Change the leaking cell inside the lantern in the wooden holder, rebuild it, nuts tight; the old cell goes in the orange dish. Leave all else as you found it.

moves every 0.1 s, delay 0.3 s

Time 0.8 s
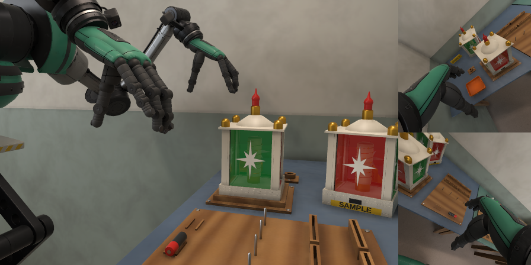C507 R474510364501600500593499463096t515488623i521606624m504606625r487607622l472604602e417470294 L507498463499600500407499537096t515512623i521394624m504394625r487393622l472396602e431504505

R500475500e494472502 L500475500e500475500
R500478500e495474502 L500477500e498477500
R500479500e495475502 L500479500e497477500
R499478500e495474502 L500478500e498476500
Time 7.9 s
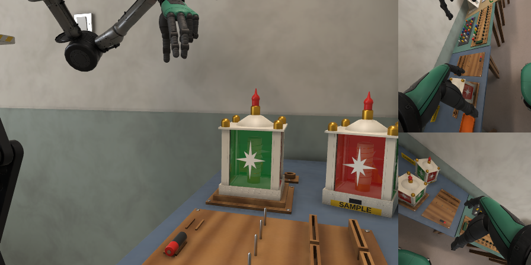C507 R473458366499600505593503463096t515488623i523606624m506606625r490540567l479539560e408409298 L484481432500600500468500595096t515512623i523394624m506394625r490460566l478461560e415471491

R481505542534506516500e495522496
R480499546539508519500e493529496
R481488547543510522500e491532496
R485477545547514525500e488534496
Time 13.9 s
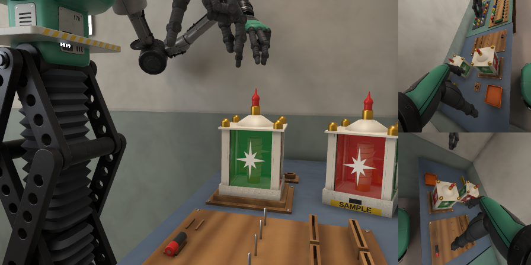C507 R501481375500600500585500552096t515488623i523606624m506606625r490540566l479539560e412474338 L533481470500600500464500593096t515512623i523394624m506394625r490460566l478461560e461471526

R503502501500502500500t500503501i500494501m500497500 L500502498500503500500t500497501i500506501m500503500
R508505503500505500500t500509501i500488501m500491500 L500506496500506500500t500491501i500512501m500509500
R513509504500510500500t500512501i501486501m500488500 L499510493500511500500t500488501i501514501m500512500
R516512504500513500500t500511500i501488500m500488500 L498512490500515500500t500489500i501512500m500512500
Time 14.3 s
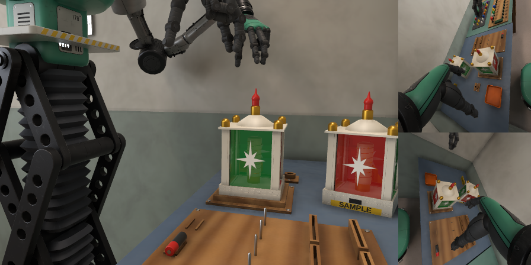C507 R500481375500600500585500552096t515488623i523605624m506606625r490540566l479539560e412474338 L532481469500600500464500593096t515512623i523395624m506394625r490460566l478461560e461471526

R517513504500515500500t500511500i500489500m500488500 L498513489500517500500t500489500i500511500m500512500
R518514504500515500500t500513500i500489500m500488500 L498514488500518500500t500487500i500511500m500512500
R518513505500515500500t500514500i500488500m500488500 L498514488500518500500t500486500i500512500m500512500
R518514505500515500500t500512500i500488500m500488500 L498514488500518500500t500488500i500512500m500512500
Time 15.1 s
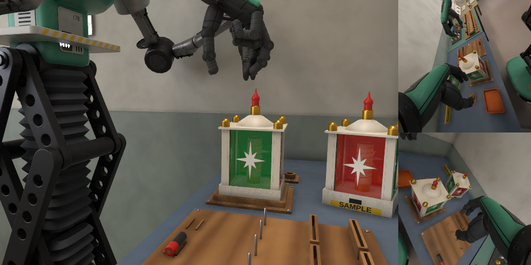C507 R513491378499600501598500519044t515516624i524574626m506577625r490540566l479539560e417478346 L531491461500600500506500600044t515484624i524426626m506423625r490460566l478461560e467470524

R519515509500513500500t500503500 L497512487500518500500t500497500
R519514511500513500500t500503499i500497499m500496499r500500499 L496512486500517500500t500497499i500503499m500503499l500500499
R517512512500511500500t500502500i500500499m500499500 L495511486500517500500t500498500i500500499m500501500
R514510513499508499500e513499509 L494510485500517500500
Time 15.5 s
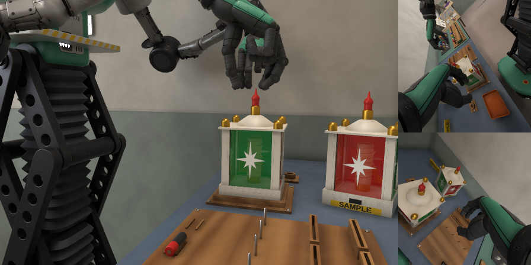C507 R521497380500600500600500498029t515524624i524568626m506569625r490540566l479539560e422480353 L529497457500600500530500595029t515476624i524432626m506432625r490460566l478461560e472470521

R512508514499505499500i500501500e514496501 L494509484500518500500i500499500
R511507514500504500500e513496501 L493509483500518500500i500500501
R510506515i500500501e513496502 L493508482500518500500e514495492
R509505517e513494499 L492507482500517500500e515494492
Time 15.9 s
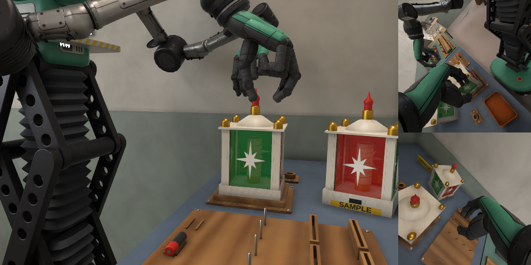C507 R528501385500600500599500484026t515526624i524567625m506567625r490540566l479539560e428481359 L527501451500600500552500585026t515474624i524433625m506433625r490460566l478461559e477470516

R509505517e514493495 L491506482500517500500e515493491
R508505517e515492495 L490506481500517500500e515493490
R508505517e515492496 L490505481500517500500e516492490
R507505517e515492498 L491505481500517500500e516492489
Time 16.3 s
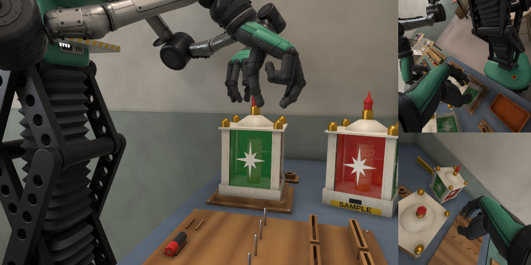C507 R532504391500600500598500482026t515526624i524567626m506567625r490540566l479539560e433479359 L524504444500600500572500570026t515474624i524433626m506433625r490460566l478461559e483468512

R506504513e511494501 L493504485500513500500e511495489
R504502509 L495503490500509500500
R502500505 L497501495
L499500498499502500500
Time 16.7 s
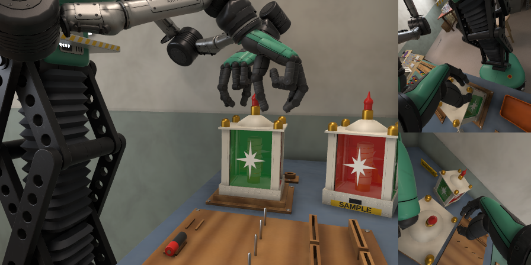C507 R536506398500600500598500482026t515526624i524567626m506567625r490540566l479539560e440476358 L520507436500600501587500550026t515474624i524433626m506433625r490460566l478461559e489465507

hold
hold
hold
hold
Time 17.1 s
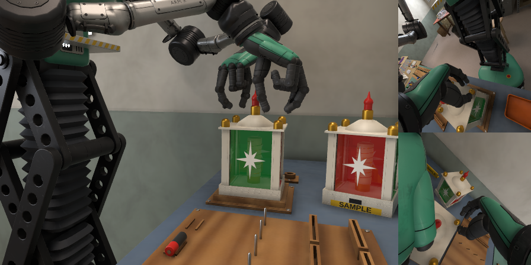C507 R537507399500600500598500482026t515526624i524567626m506567625r490540566l479539560e441475359 L519507434500600500589500545026t515474624i524433626m506433625r490460566l478461559e490465504

hold
L500500501
hold
L500500500
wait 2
R501504500500501500500 L501504499
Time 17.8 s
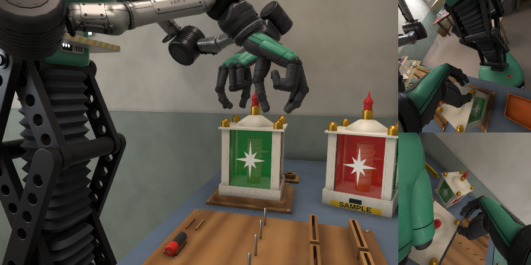C507 R536507399500600500598500482026t515526624i524567626m506567625r490540566l479539560e441475359 L519508434500600500589500545026t515474624i524433626m506433625r490460566l478461559e490465505

R501508500 L502508499
R501511501 L502511499
R501511501 L502511500
R501510501 L501511500
R500509500 L500509500
R500506500 L499507500
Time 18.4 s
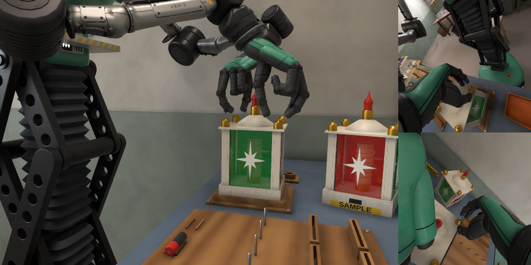C507 R537509399500600500598500481026t515526624i524567626m506567625r490540566l479539560e441475359 L520510434500600500589500545026t515474624i524433626m506433625r490460566l478461559e490465504

R500504500t500503500i500496500m500497500 L500505500t500497500i500504500m500503500
Rt500505500i500494500m500495500 Lt500495500i500506500m500505500
R499501500t500505500i500494500m500495500 Lt500495500i500506500m500505500
Rt500505500i500494500m500495500 Lt500495500i500506500m500505500
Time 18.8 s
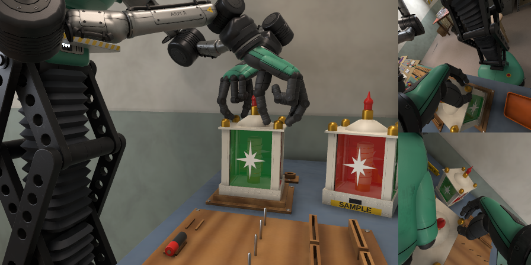C507 R537513399500600500598500481026t515526624i524567626m506567625r490540566l479539560e440476360 L520514434500600500589500545026t515474624i524433626m506433625r490460566l478461559e490466503

Rt500505500i500494500m500495500 Lt500495500i500506500m500505500
Rt500505500i500497500m500495500 Lt500496500i500502500m500505500
Rt500501499i499497499m500499499 Lt500497499i499504499m500502499
Rt500508497i498494497m500496497l500500499 Lt501490496i498507497m500505497r500499498l501499499
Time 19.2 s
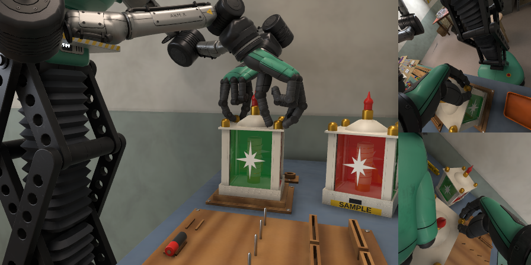C507 R537514399500600500598500481015t515532624i524561626m506561625r490540566l479539560e440476360 L520515434500600500589500545014t515468624i524439626m506438626r490460566l478461559e490466503

Rt501516494i498490496m500493496r500500497l500500497 Lt501483494i498510496m500508496r500500497l501499497
Rt502520493i498488496m500491496l501500497 Li498510496m500508496r500500497
R500499500r500500497 Lt501483494r500500497l501500497
Rr500500497l501501497 Li498510497m499508496r500500497
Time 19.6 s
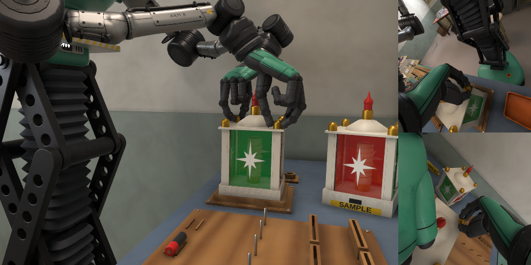C507 R537514399500600500598500481011t515533624i524559626m506559625r490540565l479539559e440476360 L520515434500600500589500545010t516466624i524441626m506440625r490460565l479461559e490466503

Lr500500497l500500498
Rr500500497l500500498 Lt501483494m499509496r500500497l500500498
R501498500i498490496r500501497l500500498 Lt502482494l500500498
Li498511496r500499497l500499498
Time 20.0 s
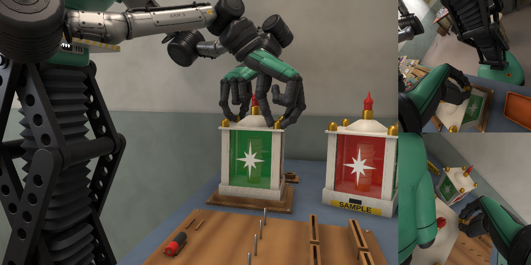C507 R537514399500600500598500481009t515534624i524558626m507559625r490540561l479540555e440476360 L520515434500600500589500545009t515466624i524442626m506441625r490460561l479460555e490466503

Ll500499498
Rt502513496i498494498m499494498r500501498l500501498 Lt502481493
Lr499499499l500499499
R500498501500487499500 L500499500500487500500
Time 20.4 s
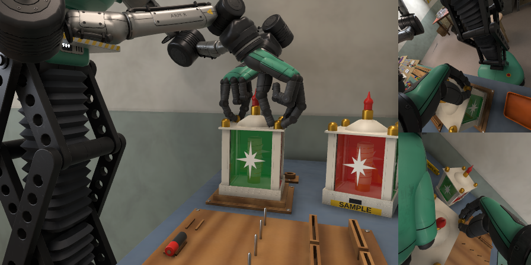C507 R537514399500600500598500481009t515534624i525557625m507559625r490540558l479540553e440476360 L520515434500600500589500545009t515465624i524442626m505441625r490459558l479460553e490466503

R500499500500464499500i498493497r499501499l500501499 L499499499500463500500
R499499500500446500500 L499500499500446500500r500499499
R499499500500442500500t501515495r499502499 L500499499499442500500
R500499500501442500500t501517494i498491497m500493496 L500499500499443500500
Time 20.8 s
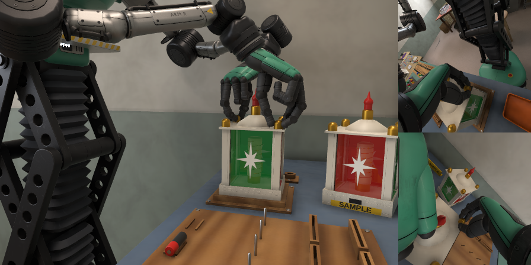C507 R537514399500600500600500493009t516534624i524558626m506558625r490541557l478541551e440476359 L520515434500600500583500555009t515465624i524442626m505441625r490458557l478459551e489467504

R500499500501443499500t501519493i498490497m500492496 L500499500499443500500
R500499500501443499500 L501499500500442499500e457511515
R500500500501441500500 L501499500500440499500
R500499500501440500500i498490496 L501499500499440499500e451522486
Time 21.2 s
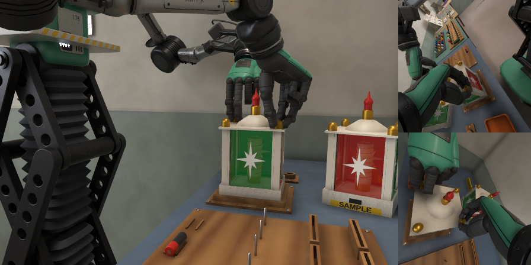C507 R537514399499600499574501567009t516534624i524558625m505558625r490543556l478542551e444467346 L520515434500600501518500598009t516465624i524442626m505441625r490458556l478459551e475470518

R500499501501446500500 L501499500499447500500
R500499501500455500500 L501499500499455500500
R500500501500461500500 L501500500500462500500t501482493r500499499
R499500501499474500500 L500500500501474499500t500483494i497509496m500507497
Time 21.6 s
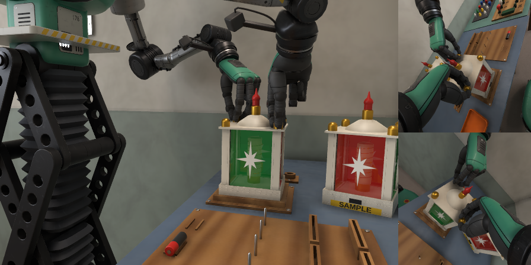C507 R537514399500600500503500600008t516535624i524558626m505558625r490543556l478542551e459458352 L520515434500600500440500580009t516466624i524443626m505441625r490458556l478459551e457476520

R499499501499488500500t500514495i499492497m500494497 Lt500487495i498507497m500506497r500499500
Rt500506498i499497499m500498499e503494502 L501500500501498500500t500495498i500503499m500502499r500501500
R499500500500501500500t500499500i500501500m500501500 L501499500500502501500t501500500i501500500m500499500
R500500499501513499500t500499500i500502500 L501499500500513502500t501500500i500499500
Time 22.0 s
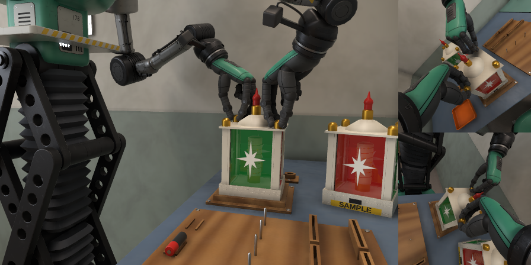C507 R538514399501600500459500591008t516535624i524558625m505558625r490543556l478542551e471446367 L520515434500600500411500546009t515466624i524443625m505441625r490457556l478459551e444483508

R499500500504525498500t500499500i500502500m500502500e477523457 L501499500500525504500t500501500i500498500m500498500
R499499499505532498500t500499500i500502500m500503500 L501499500501532506500t500501500i500497500m500497500
R499499499505537498500t500497500i499503500m500504500 L501499500501538506500t499503500i500496500m500496500
R499499500503546498500 L500500499501547504500e541483517
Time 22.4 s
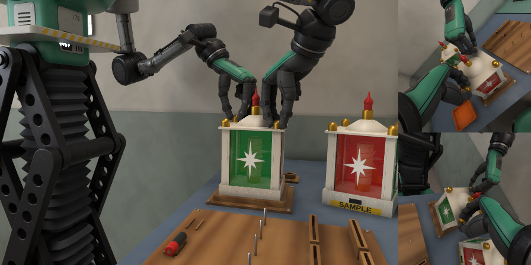C507 R538514399502600501468500595013t516532624i524560626m505560625r490543556l478542551e471447365 L520515434499600500416499554013t517469625i525441626m505440625r490458556l478459551e445482509

R498500501501554499500i500502500e456526467 L500500500500555502500i500496500r500501502l500501501
R498499502501555500500i500502500r500499502l500499501e458528483 L499500500500557501500t499500500i499497500r500501506
R500499501501554499500t499500500m501501500r500498506l501498505 L499500500500555501500m501499500r500501505l501502505
R501498501500553499500r500499504l500498504 L499500500500554501500i499500500l501501504e538490481
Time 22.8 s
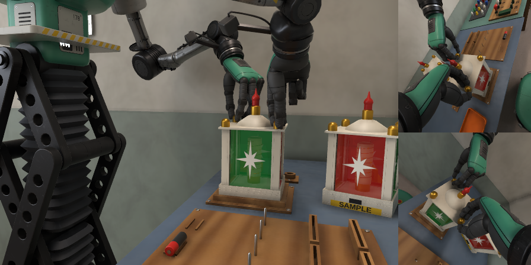C507 R537513399506600503525496597019t516529624i524563626m505564625r490543556l478542551e456457347 L520515434494600504459494591019t516471624i525437626m506436625r490458556l478459551e460477517

R501499501500554500500r500499506l501498504 L500500500500555501500r500500502
R502500501501556502500t500505500i500494500m500495500r500499506l501499505 L500499500498557501500t500494500i500506500m500505500r500500505l500500504
R502501500503560505500t500505500m500495500 L500500501495560501500m500505500
R502500499503552505500i500494500m500495500 L499500501493551502500i500506500m500505500
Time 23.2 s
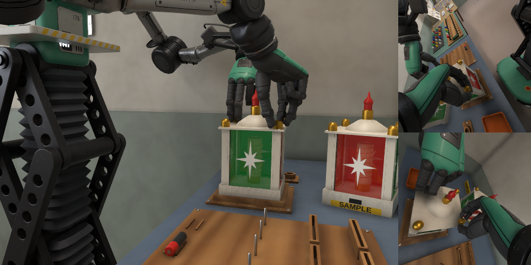C507 R537513399507600499584495554020t515529624i524565626m506564625r490541560l478540555e442466343 L520515434498600508533494594021t515471624i524435626m506435625r490459561l479461556e476471515

R501500499501530503500t500501499i500499499m500500499 L500500501495529501500t500497499i500502499m500500499
R500501500499499501500t501508497i499497498m500497498r500500499l500501499 L500500500498499501500t500489496i499505498m500503498r500500498l500500499
R500501500499467501500t502516495i499494498m500494497r500500497l501500497 L499500500500467500500t501483494i498508497m499506497r500500497l501500497
R500500499499447500500t502516495i499494498m500493497l501500497 L499499500500447500500
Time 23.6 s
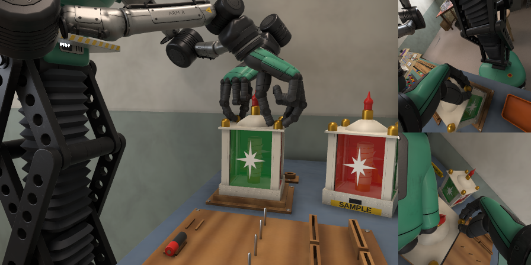C507 R537513399501600501599499483013t514532625i524559626m506560626r490540566l479539559e440475357 L520515434500600501588499548012t515468625i524440626m506440625r490459566l479461559e489467504

R499500499500441500500t502517495i499493498m499493497r500500497l501500497 L499499500499441500500i498509497m500507498r500500497l501499497e459512534
R500501499500442500500t501517494i498492497m499493497r500500497l501500497 L500499500499442500500t503482494i499510497m500508497r500500497
R500501499501443500500 L500499500499443500500m500507497l500500498
R501501499501442500500r500500497l500500498 L500498500499443499500r500500497l500500498e456511515
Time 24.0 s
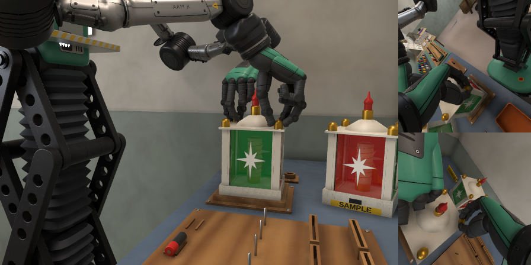C507 R537513399500600499595500530010t516534624i524558625m506559624r490540563l479539557e441472351 L520515434500600501556499583009t514465624i523441625m506441624r490459563l479461557e483469510

R501501500501440500500 L500499499499441499500l500500498
R501501500500439500500t499515495m500493497r500501497l500501498 L501499499499440499500
R500501500501446500500 L501498500499446499500t503482493r500499497l500499498e454522475
R500501501501454500500 L501498500500454499500
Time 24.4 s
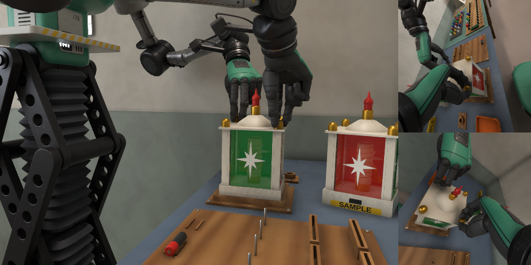C507 R537513399500600499545501590009t517535624i523559625m505559624r490540560l479539554e450462346 L520515434500600501480499598009t515465624i525441625m506441625r490460560l479460554e466473520

R500502501500459500500t498516494r500501498l500501499 L501499500500460500500
R499501501499472500500 L501498499500472500500i497509496r499499499l500499499
R499501501499487501500t498514495i499493497m500494497 L501499500t503485495i498508497m500506497
Rt499506498i500497499m500498499r500500501e505492507 Lt501494498i499503499m500503499r500499500
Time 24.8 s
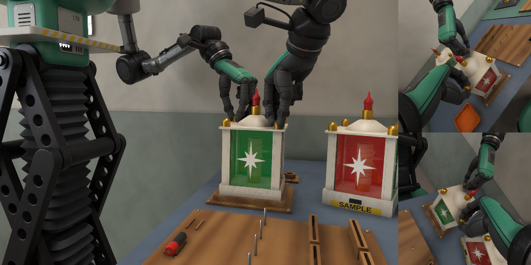C507 R538513399501600500475500597009t517535624i523559625m505559624r490541558l479540552e466452358 L520515434500600500420500561008t515465624i525442625m506441624r491459557l479459552e447481513

R499501501500500501500t501500500i500501500m500501500l500499501 L501499500501501500500t500501500i501500500m500499500r501501500l500501501
R499501500502510499500t501499500i500502500 L501498500501511501500i500499500
R499501500503523498500t500498500i499502500m500502500 L501498499500523504500t500501500i500498500m500498500
R499500499505532498500t499498500i500502500m500502500e469526453 L502498499500531505500t500501500i500498500m500497500
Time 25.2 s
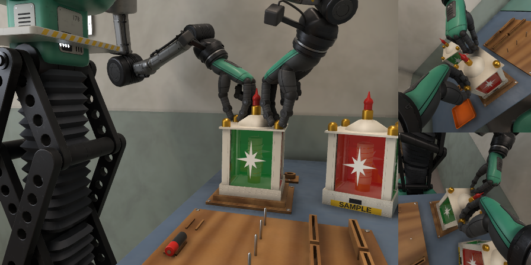C507 R538513399500600500459500591010t516534624i524559625m505559624r490541557l478541551e472445368 L520515434500600500411500546010t515466624i524441625m506441625r490458556l478458551e442484506

R499499500505536498500i500502500m500502500 L501499500500536505500t500502500i500497500m500496500
R498499500503545498500t500499500m500501500 L500500500500546504500t500502499m500498500
R498500501501553499500i500502500r500499501e456525466 L499500500500554502500e545482513
R498499502501555499500t499499500m500501500r500500502l501499504e458527481 L500500500500556501500t500501500i500498500r500501502l501501502
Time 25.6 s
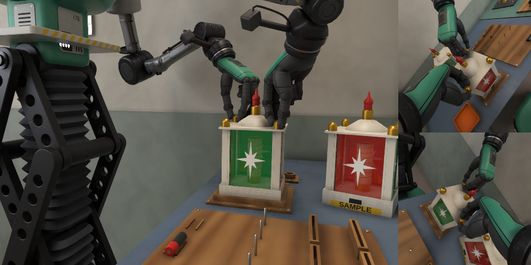C507 R538513399504600504490497599015t517531624i523562625m505562624r490541558l478540552e465452355 L520514434495600501430496571016t515469624i525439626m506438625r491459557l478459552e450481512

R500498502501554499500t499499500m501502501r500500502 L499500500500555501500i499498500m500499501r499501506l501501504
R500498501501553500500t499498500i500501500r500501504l500500502e473524505 L499500500500554501500r499501505l500501503
R501499501500554500500r500500504l500500502 L499500500500555501500
R501500502501556501500t499504500i500497500m500497500r500499505l500500504 L499500500499556501500t500496500i500506500m500504500r500500505l500501504
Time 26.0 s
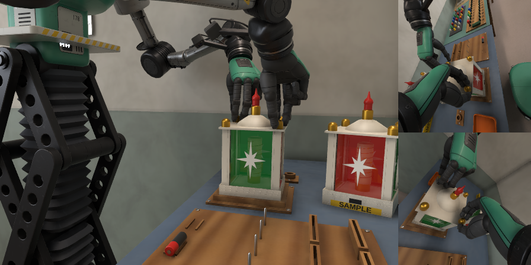C507 R537513399507600501558495582018t516531624i523564625m505563624r490541559l479539554e448462343 L520515434495600506494494600019t515471624i525436626m506437625r491460558l479460553e467475517

R502500501502559504500t499504500m500495500r500499504 L500500501495559500500i500506500m500505500
R502501500504553506500i500496500 L500500501493553501500t500496501i500506500m500506500
R501500499502532504500t500503500i500496500m500496500 L500500501495532501500t500499501
R500501499500503502500t501501500i500501500m500499500 L500500500499502501500t501495498i499504498m500502498r500499500
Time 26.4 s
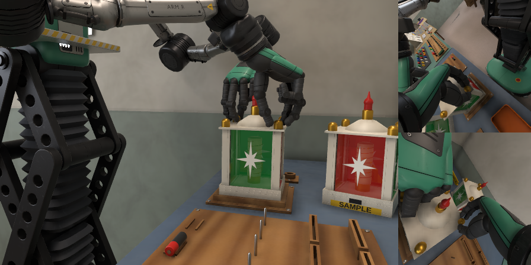C507 R537513399505600498598495519017t515531624i524563625m506563625r490541565l479539558e439472348 L520515434500600506566495575016t515469624i524438626m506438626r490461564l478461557e483470509

R499501500499470501500t501509498i499498499m500496498r500500498l500500499 L499501500500470500500t501487495i498508497m500505497r500500497l501499498e480509517
R499501500499449500500t502515495i499495498m500494497r500500497l501500497 L499500500500449500500t502484494i498509497m500506497
R499500500499441499500t501518493i499492497m499492496 L500499500499441500500r500500497l501499497
R500501500500441500500m499492496r500500497l501501497 L500499500499441500500t503482494i498509497m499507497r500500497
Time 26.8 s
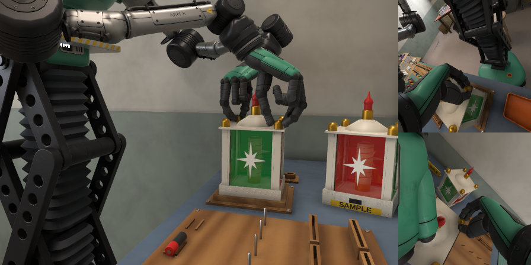C507 R537513399500600501599500489013t515532624i524560625m506560625r490540566l478539560e440476359 L520515434500600501585500553011t515467624i524441625m506441625r490460566l478461559e489467503

R500501500500442500500t500515494i499492497r500500497l501501497 L500499500499442499500r500500497l500500498e455511523
R501500500501443500500 L500499500499443499500r500500497l500500498
R501500500501441500500r500500497l500500498 L500499499499441499500r500500497l500500498
R500500500501439500500 L500499499499440500500e450520486
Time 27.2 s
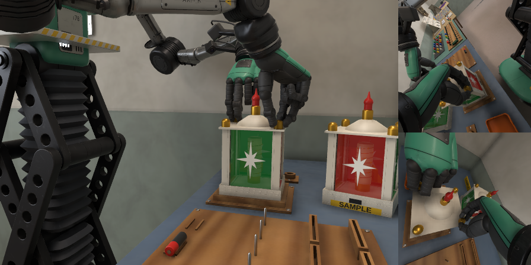C507 R537514399500600499577501564009t516535623i524560625m505559624r490540562l479539556e444468346 L520515434500600501521499598009t514466624i524442625m506442625r490460562l479460556e474472515

R500500501501445500500r499500497l500500498 L501499500499446500500r500499498l500499498
R500500501500454500500 L501499500500454500500
R500501501500459500500 L501499500501460499500
R499501501499471500500t499516495r500501499l500501499 L501499500501471499500r499499498l500499498
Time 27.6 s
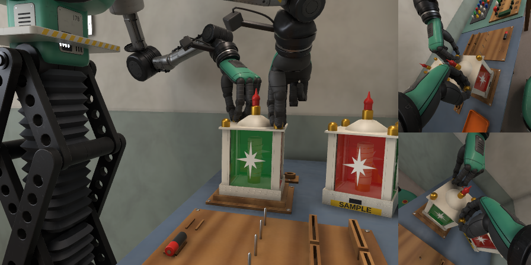C507 R537513399500600500506500600009t516535623i524559624m505559624r491540559l479540553e458458351 L520515434499600500443500582009t514466624i523442625m505442625r490460559l479460554e455478518

R499500501499486500500
L501499500501497500500
Ri499494498r500501499l500501499 Lt502482493m500505497r500498499
Rt500515495i499495499 Lt502484494i499508497m500505498r500499500
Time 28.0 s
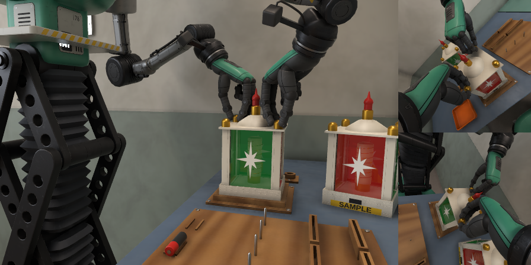C507 R537513399500600500459500591009t515534623i524559624m505559624r490541557l479540552e471447367 L520515434500600500411500546009t515466624i523442625m505442625r490459557l478459551e441484506

Rt500507498i499498499m500497499 L500499500t501493498i499504499m500502499
Rt500499500i500500499m500501500r500499501l500499501 L500499500500500500500t500501500i500499500m500500501r500501500
R500502500t500499500i500501500e502496500 Lt500501500m500499500r500501500
Rt500499500i500502500m500502500e502495499 L500499500500501501500t500501500i500498500m500498500
R501500500501509499500t500499500i500503500m500502500 L500499499500510502500t500501500i500498500m500498499
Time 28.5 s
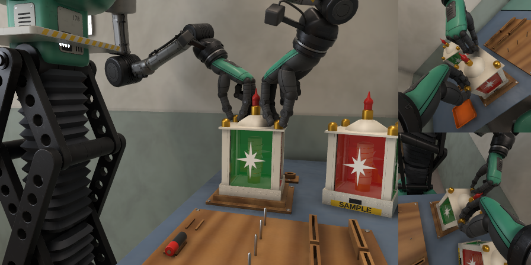C507 R537513399500600500458500591010t515534624i524559624m505559624r490542556l478542551e472446368 L520515434500600500411500545010t515467624i524441626m505442625r490458556l478458551e441484505

R500500500503521498500i500502500m500502500 L500500499500522503500t500503500i500497500m500497500
R499499499505530497500 L500500500500530503500
R498499499505533497500t500499499i500499500 L500500500500533504500i500497500m500497500r500500501l500500501
R499499499504541498500 L500500499501541503500t501500500r500502503l501503503e537487520
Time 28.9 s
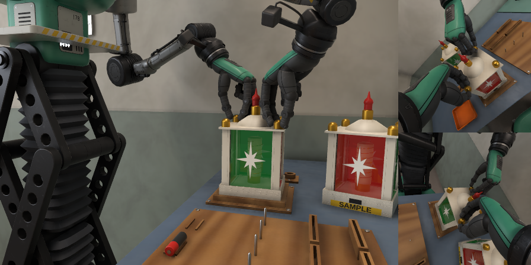C507 R538514400501600500465500594015t515531624i524562624m505561624r490541557l478541552e472446366 L520515434499600500415499553015t515469624i524439626m505440625r490459556l478458551e442484506

R499499500502551499500t500499500i500500501m500501500r500500502l501500502e457526466 L500500499501551502500t500499500m501498500r500501506l501502505
R499499501501556500500i500502501m500502501r500500504l501498503e455531480 L500500500500557501500r500501504l500501503
R499498502501556499500e460530494 L500499500500557501500r500499505l500500502
R500499502500556499500m501501500r500500504l501499503 L500499500500556501500l500500503e542489486
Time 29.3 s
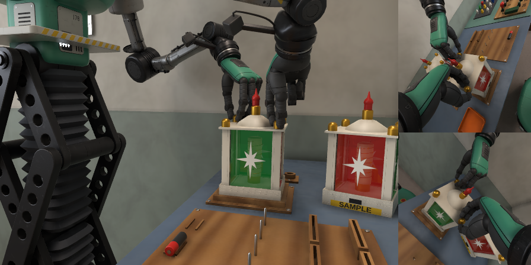C507 R538514399506600503517496599016t515530623i524561624m505562624r490541557l478541552e458456349 L520515434496600503452496588020t515471624i524435626m505437625r490460558l478460553e455479515

R501498501500556500500t500499500i500501500m501501500r500500504l500500502 L499499500500556501500t500501500r500499503
R501499501501557501500t500503500i500497500m501496500r500500504l500500504 L499500499499558501500t500497500i500505499m500503500r500500503l501500504
R502500500502560504500i500496500r500500503 L500501500497560501500t500496500i500506499m500504500
R502501500503555505500i500496500m500495500 L500500501495555501500t500496500i500506500m500504500
